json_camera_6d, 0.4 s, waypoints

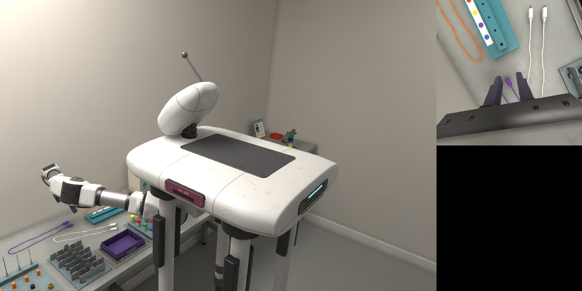R -706 308 1522, 21 84 50, 60 29 -74, 29. Base. Camera 966, 6 -93 -35
{"arm": {"position": [-0.706, 0.308, 1.522], "rotation": [0.772, -0.455, 0.445, 0.602, 0.294, -0.743], "gripper": 0.029}, "base": [0.000, 0.000, 0.000]}

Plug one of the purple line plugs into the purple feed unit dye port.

{"arm": {"position": [-0.730, 0.322, 1.519], "rotation": [0.587, -0.548, 0.596, 0.793, 0.244, -0.558], "gripper": 0.029}, "base": [0.000, 0.000, 0.000]}
